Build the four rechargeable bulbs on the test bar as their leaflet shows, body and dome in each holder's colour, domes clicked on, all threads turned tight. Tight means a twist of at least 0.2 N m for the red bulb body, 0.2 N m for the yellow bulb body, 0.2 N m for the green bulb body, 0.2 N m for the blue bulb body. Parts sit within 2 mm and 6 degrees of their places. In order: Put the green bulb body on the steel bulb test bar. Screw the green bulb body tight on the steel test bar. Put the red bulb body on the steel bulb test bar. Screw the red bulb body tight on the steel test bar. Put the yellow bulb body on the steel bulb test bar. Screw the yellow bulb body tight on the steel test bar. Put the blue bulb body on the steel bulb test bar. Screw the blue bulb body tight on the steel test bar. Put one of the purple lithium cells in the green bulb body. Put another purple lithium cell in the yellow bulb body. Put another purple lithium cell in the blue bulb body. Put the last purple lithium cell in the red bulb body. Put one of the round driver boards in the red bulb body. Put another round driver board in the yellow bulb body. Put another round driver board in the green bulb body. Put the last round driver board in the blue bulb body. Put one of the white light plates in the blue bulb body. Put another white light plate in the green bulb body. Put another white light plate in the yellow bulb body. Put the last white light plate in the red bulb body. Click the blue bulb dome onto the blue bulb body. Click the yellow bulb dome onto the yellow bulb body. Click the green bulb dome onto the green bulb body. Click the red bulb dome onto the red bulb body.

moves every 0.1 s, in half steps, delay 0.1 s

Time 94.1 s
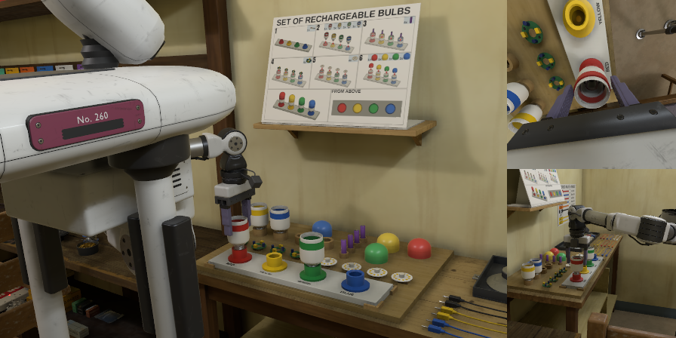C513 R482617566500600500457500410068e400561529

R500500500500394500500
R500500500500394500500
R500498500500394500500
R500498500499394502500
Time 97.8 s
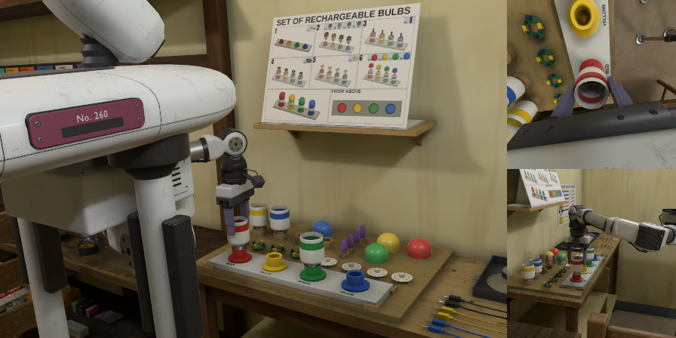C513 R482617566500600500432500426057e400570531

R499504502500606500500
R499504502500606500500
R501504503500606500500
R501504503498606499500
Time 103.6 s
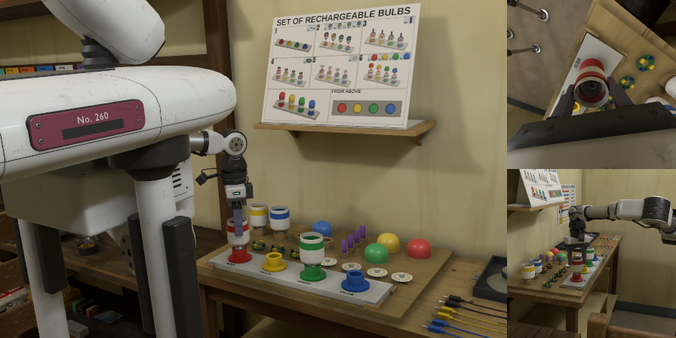C513 R482618566500600500490500600057e403548526

R501500503500546500500
R501502503500588500500
R501502503501608498500
R501502503501614498500
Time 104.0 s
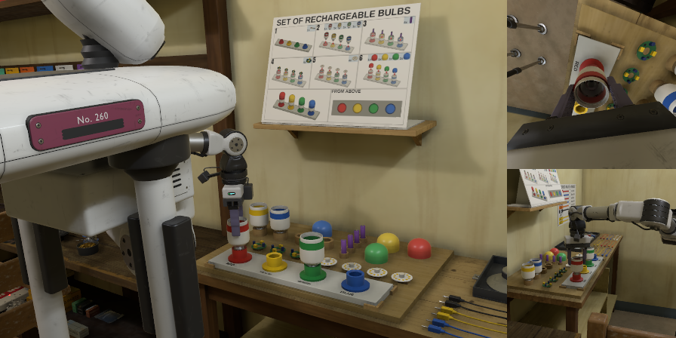C513 R482618566500600500522500598057e402550526

R501502503500616500500e493538510
R501502503500614500500
R501502503501614498500
R501502503501614498500
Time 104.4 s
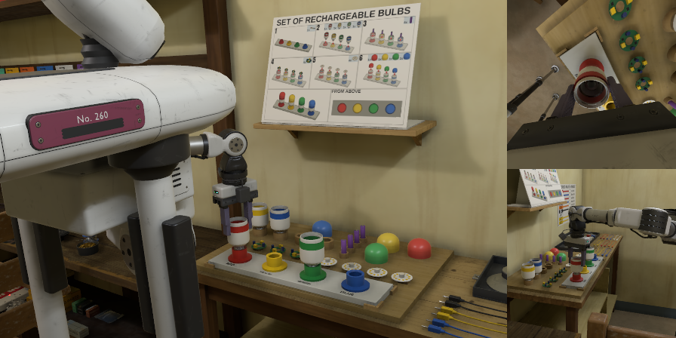C513 R482618566500600500586500550057e401557528

R501502503500616500500
R501502503498616499500
R502502501499614497500
R502502501501614498500
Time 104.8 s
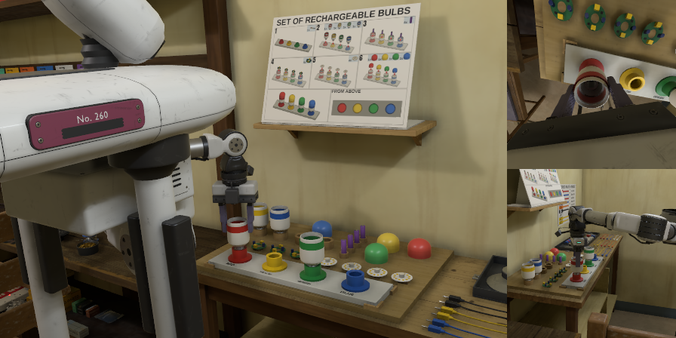C513 R482618566499600499592500460057e400563530

R502502501501614498500
R502502501499614497500
R500502500499614497500
R500502500499614497500
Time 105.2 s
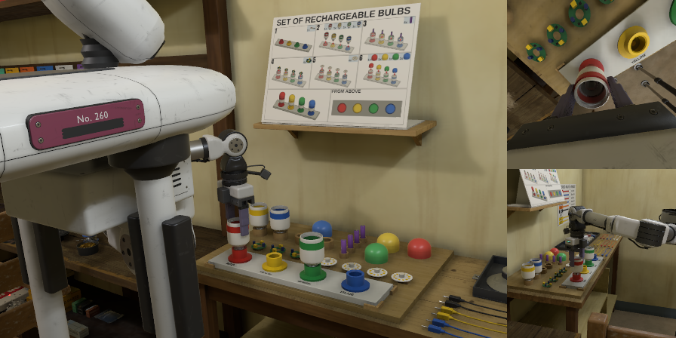C513 R482618566500600500532500405057e400568530

R502502501499614497500e500528504
R502504501498612499500
R502504501498612499500
R500504500498614499500
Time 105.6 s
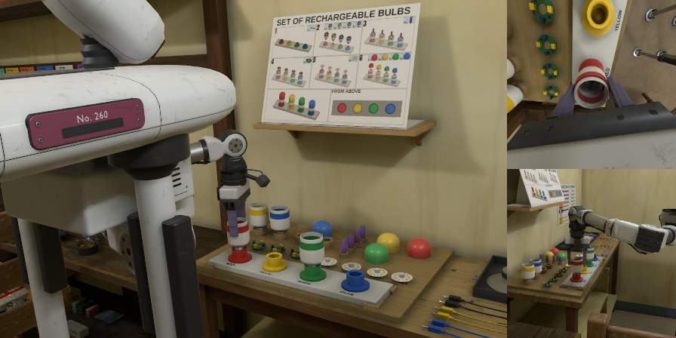C513 R482618566500600500452500412057e400572531

R500504500498614499500
R502504501498612499500
R501504503498612499500e497488497
R501504503498614499500
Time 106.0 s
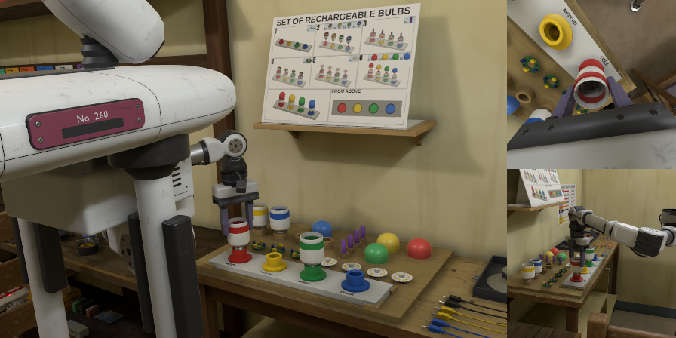C513 R482618566500600500406500466057e401574531

R501504503500614500500
R502504501501612498500
R502504501501612498500
R502504501498606499509
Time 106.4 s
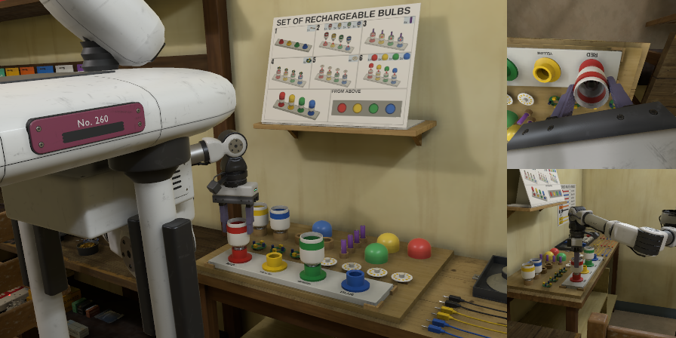C513 R482618566500600500416500555057e401574531

R502502501498568499500
R502502501501526498500
R502502501501504498500
hold
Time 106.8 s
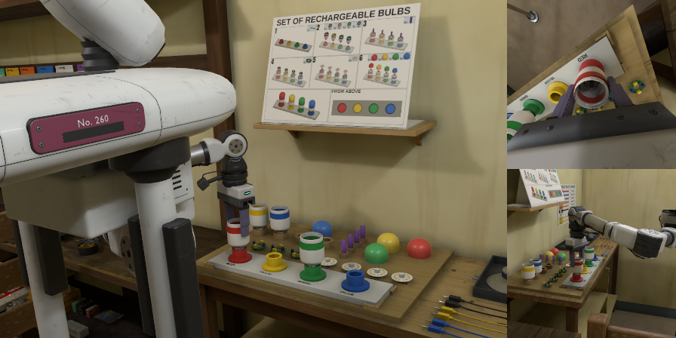C513 R482618566500600500445500584059e401575532

hold
R500500500500492500500
R500500500500454500500
R500500500500412500500
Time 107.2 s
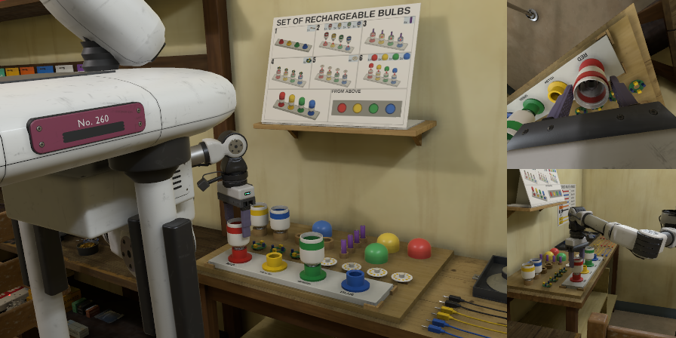C513 R482619566500600500440500580066e401575532

R500500500500392500500
R498500499500388500500
R500500500500388500500
R500500500499388502500
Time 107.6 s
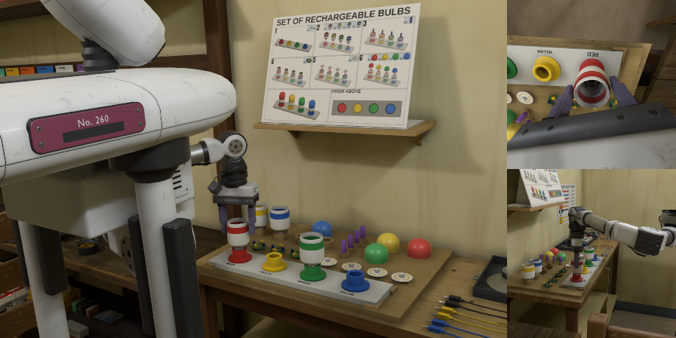C513 R482619566500600500403500525066e400573531

R500500500499388502500
R499500502500388500500
R499500502500388500500
R500500500500388500500
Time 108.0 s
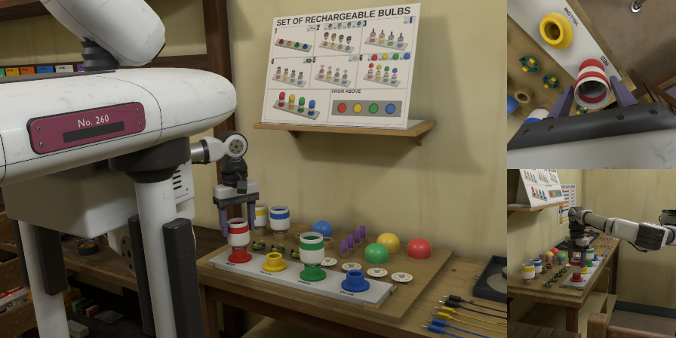C513 R482619566500600500416500446066e400569530

R500498500500388500500
R500500500500388500500
R500500500500388500500
R500500500499388502500e501482498
